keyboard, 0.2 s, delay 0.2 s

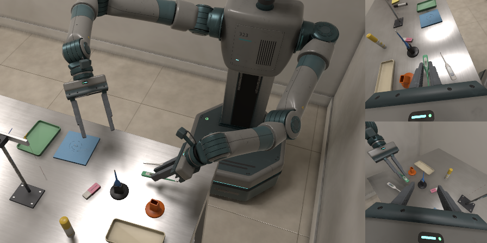R -251 900 723, 28 59 -76, -94 0 -35, 77. L -68 1021 642, -67 73 11, 30 13 94, 18. Camera 1081, 1 76 65, 100 -1 0

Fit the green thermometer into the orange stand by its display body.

L> r8 s5 k7 e4 l2 x18
